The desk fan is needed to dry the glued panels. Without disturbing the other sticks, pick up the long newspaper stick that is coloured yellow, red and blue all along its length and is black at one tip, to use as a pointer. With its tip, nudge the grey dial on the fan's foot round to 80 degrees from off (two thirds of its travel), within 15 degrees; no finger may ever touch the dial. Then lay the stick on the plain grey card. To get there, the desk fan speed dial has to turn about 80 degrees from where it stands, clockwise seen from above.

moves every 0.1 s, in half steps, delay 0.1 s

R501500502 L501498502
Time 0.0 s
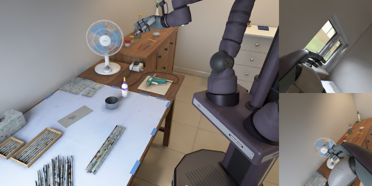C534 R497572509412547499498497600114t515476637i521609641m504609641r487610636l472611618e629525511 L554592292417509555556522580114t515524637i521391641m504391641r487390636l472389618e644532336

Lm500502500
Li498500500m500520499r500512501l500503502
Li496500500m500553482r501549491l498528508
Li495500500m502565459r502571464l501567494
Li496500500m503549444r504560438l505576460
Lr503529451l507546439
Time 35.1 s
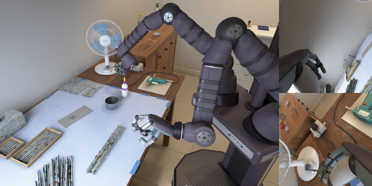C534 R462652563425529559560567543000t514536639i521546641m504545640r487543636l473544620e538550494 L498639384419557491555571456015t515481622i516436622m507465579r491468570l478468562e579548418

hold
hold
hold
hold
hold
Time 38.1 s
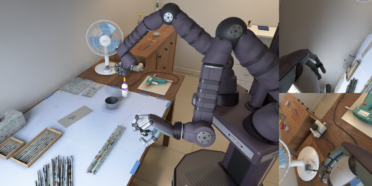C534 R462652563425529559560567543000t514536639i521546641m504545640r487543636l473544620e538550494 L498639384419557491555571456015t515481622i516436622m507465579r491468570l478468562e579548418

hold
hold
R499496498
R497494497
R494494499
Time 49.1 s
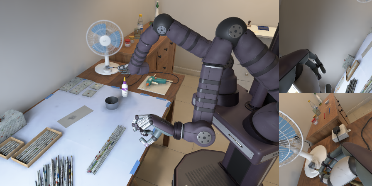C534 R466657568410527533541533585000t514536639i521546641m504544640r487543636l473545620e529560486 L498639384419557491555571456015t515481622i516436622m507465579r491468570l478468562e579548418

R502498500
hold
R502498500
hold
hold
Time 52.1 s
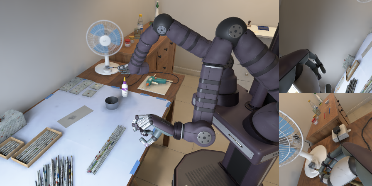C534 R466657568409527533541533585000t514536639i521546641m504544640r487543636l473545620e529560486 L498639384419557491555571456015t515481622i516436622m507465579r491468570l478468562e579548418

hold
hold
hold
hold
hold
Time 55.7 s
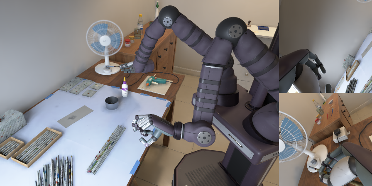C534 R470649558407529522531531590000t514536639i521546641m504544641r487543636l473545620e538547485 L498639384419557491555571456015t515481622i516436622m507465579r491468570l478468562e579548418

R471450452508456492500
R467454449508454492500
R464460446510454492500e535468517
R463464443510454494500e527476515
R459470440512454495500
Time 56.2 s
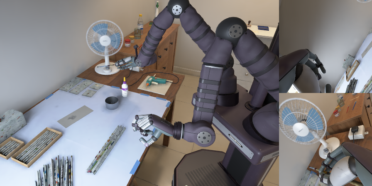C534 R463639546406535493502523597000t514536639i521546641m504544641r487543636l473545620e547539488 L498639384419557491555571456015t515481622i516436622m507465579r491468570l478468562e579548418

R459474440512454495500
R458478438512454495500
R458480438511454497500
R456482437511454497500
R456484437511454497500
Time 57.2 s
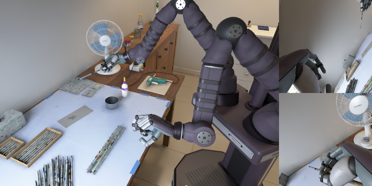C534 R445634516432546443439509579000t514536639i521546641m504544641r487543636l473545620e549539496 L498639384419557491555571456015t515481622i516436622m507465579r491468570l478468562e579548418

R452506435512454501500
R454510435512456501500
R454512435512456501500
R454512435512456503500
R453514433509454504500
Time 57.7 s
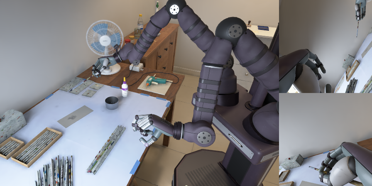C534 R435636501454552428416503555000t514536639i521546641m504544641r487543636l473545620e542546498 L498639384419557491555571456015t515481622i516436622m507465579r491468570l478468562e579548418

R453516433512454503500
R453520433512454503500e450564494
R450526428511454505500e446574486
R449536423509456504500
R446548419509458506500
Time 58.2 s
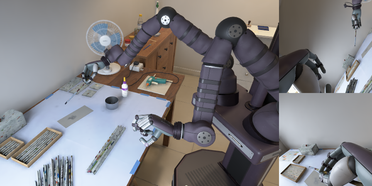C534 R425641486480558421403497523000t514536639i521546641m504544641r487543636l473545620e531560497 L498639384419557491555571456015t515481622i516436622m507465579r491468570l478468562e579548418

R446562419509460506500
R455572431507468506500
R470576447505478503500
R484568471501488502500
R493556486
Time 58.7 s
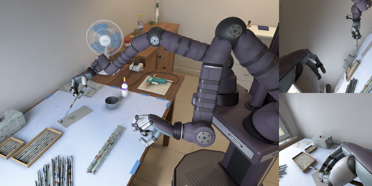C534 R416656472498562421400494497000t514536639i521546641m504544641r487543636l473545620e521583494 L498639384419557491555571456015t515481622i516436622m507465579r491468570l478468562e579548418

R499536496
R500516498
hold
hold
hold
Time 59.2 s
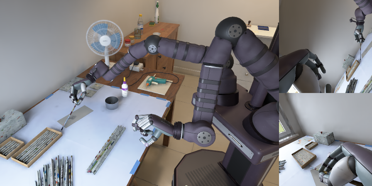C534 R416662471499561421400494496000t514536639i521546641m504544641r487543636l473545620e520587494 L498639384419557491555571456015t515481622i516436622m507465579r491468570l478468562e579548418

R507512504504504501500
R510524509510508500500
R512536511515512500500
R510536509519514497500
R511536507524516494500
R509530504529516493500r500504500l500504500
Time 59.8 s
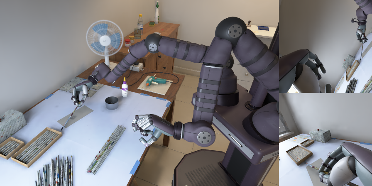C534 R417669473494568427400495503000t514536639i521546641m503546641r487543636l473545620e521583492 L498639384419557491555571456015t515481622i516436622m507465579r491468570l478468562e579548418

R506524500531516491500m501498498
R504520499533514490500r500503500
R505516497532514489500
R503512495532514487500
R503508495532514487500
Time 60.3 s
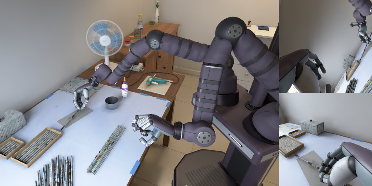C534 R417676474492583444401500513000t514536639i521544640m503551643r487546636l473549620e522577483 L498639384419557491555571456015t515481622i516436622m507465579r491468570l478468562e579548418

R502504492532512487500
R501502494532512487500
R500498492532510487500r500498500l500498500
R500496494532510489500t501501500i500502500m500501499r500501500l500501501
R500496494530510489500t501494500i500508500m500507499r500508500l500508501
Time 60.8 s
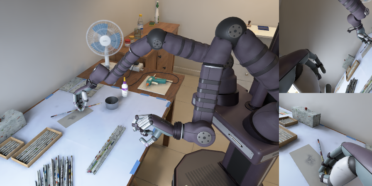C534 R417677474497594466403505523000t514536639i521545640m504547641r487545636l473548620e523574474 L498639384419557491555571456015t515481622i516436622m507465579r491468570l478468562e579548418

R500498494525508490500t501490501i501512500m500510500r500509499l500509500
R501496494521506491500t501490501i500512501m500510500r500510500
R503496497514504495500i500509500m500507500r500507500l500507500
Ri499505500m500504499l500505500
R502496499
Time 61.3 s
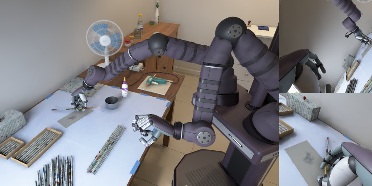C534 R417677473501598481404507529019t515526640i521560640m504560641r487558636l473560621e523576463 L498639384419557491555571456015t515481622i516436622m507465579r491468570l478468562e579548418

R502498499
hold
Ri500499500m500499500
Rm500498500
R504496499500494500500
R504496499500486502500i500499500m501498500
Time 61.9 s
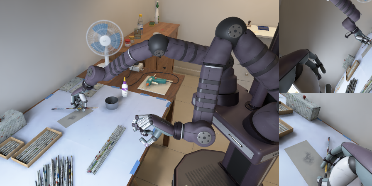C534 R417678473501598481404507529020t515525640i521560640m504560640r487559636l473562621e523577463 L498639384419557491555571456015t515481622i516436622m507465579r491468570l478468562e579548418

R506496500500474502500
R508496500500466502500i500499501
R508496500500458502500m500498501
R508496500500456502500m500498500
R508494500499454504500i500499500
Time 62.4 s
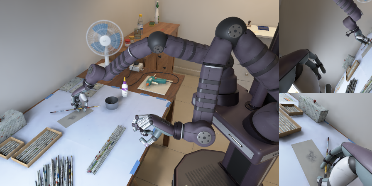C534 R418677473505598482400506507018t515525640i521559641m504559641r487559636l473562621e522576472 L498639384419557491555571456015t515481622i516436622m507465579r491468570l478468562e579548418

R509498498499454504500
R511500499499454504500
R508502500500454502500
R509502498500456502500
R509504498500458502500m499500500
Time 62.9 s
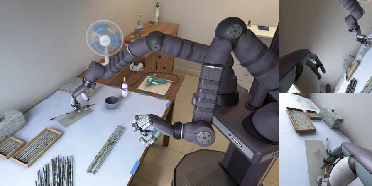C534 R420678474508598484404504473017t515525640i521558641m504558641r487559636l473562621e521580479 L498639384419557491555571456015t515481622i516436622m507465579r491468570l478468562e579548418

R509504498498464501500i501501500
R508502500498470501500
R506502500500478502500i500501499
hold
Ri499500500m501501500
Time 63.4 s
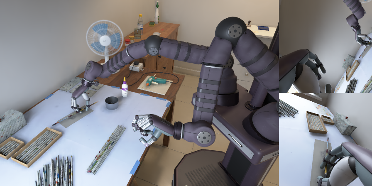C534 R421679474511598486413502451018t515525640i521558640m503558641r487559636l473562621e519585483 L498639384419557491555571456015t515481622i516436622m507465579r491468570l478468562e579548418

hold
hold
hold
hold
Rt500495501i500507502m500496497r500499500
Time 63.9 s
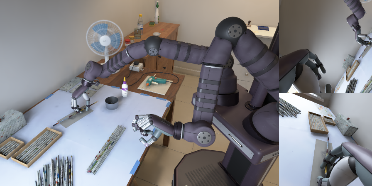C534 R421679474511598486414502450018t515525640i521559641m504559641r487559636l473562621e519585483 L498639384419557491555571456015t515481622i516436622m507465579r491468570l478468562e579548418

Rt500480503i500524504m501484483r501489492l500494497
Rt500463501i497540502m501478463r503476471l501480485
Rt500460497i497542498m502479452r504474448l504469462
Rt497469494i496534497m501489461r503486446l505478451
Ri496514497m501498476r501497467l503493463
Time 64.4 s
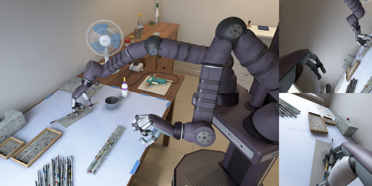C534 R421679474511598486414502450067t516486641i519601643m506535596r491531593l475533593e519585483 L498639384419557491555571456015t515481622i516436622m507465579r491468570l478468562e579548418

Rr500501488l502500484
Rr500501497l501500494
Rl501500496
hold
R502494499
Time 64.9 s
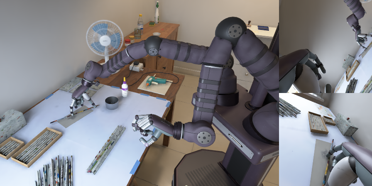C534 R421679474511598486414502450081t515475637i515609641m506535580r492532571l478531564e519585483 L498639384419557491555571456015t515481622i516436622m507465579r491468570l478468562e579548418

R502482499
R502464499
R506442500500500502500
R508426500499502506500e517442504
R518412502497508514500e532408514
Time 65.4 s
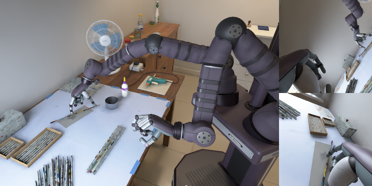C534 R421673473510599486414502450081t515475637i515609641m506535580r492532571l478532563e521579482 L498639384419557491555571456015t515481622i516436622m507465579r491468570l478468562e579548418

R527406500494512523500e549384525
R539414501492516533500e563376538
R545432501491518537500e567390546
R549450500491518535500
R550462498492516533500
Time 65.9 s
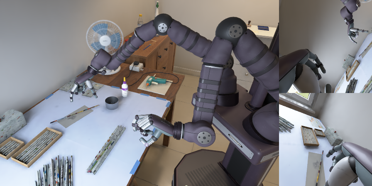C534 R426655474488597480411480460081t515475637i515609641m506535580r492532571l478532563e534554490 L498639384419557491555571456015t515481622i516436622m507465579r491468570l478468562e579548418

R550466498494516533500
R548464499493518535500
R547460501493520537500
R547458503492522539500
R547458503492520539500
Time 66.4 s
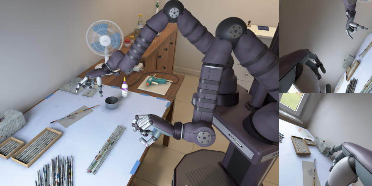C534 R435647473460589477415455473081t515475637i515609641m506535580r492532571l478532563e542543485 L498639384419557491555571456015t515481622i516436622m507465579r491468570l478468562e579548418

R545460503493520537500
R541462502491518535500
R535468500492516531500
R529474501494512525500
R523480499495510519500
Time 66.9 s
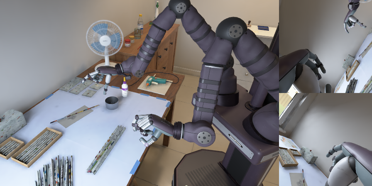C534 R442639474436574479427433488081t515475637i515609641m506535580r492532571l478532563e546540483 L498639384419557491555571456015t515481622i516436622m507465579r491468570l478468562e579548418

R515486500497506512500
R509492498499504506500
hold
hold
hold
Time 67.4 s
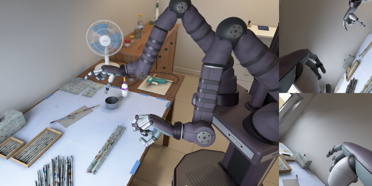C534 R444637474430569481431428492081t515475637i515609641m506535580r492532571l478532563e546539482 L498639384419557491555571456015t515481622i516436622m507465579r491468570l478468562e579548418

hold
hold
hold
hold
hold
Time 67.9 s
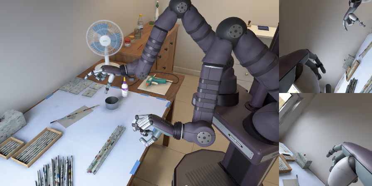C534 R444637474430569481431428492081t515475637i515609641m506535580r492532571l478532563e546539482 L498639384419557491555571456015t515481622i516436622m507465579r491468570l478468562e579548418

hold
hold
hold
hold
hold
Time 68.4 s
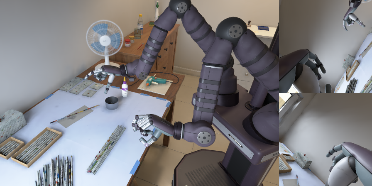C534 R444637474430569481431428492081t515475637i515609641m506535580r492532571l478532563e546539482 L498639384419557491555571456015t515481622i516436622m507465579r491468570l478468562e579548418

done
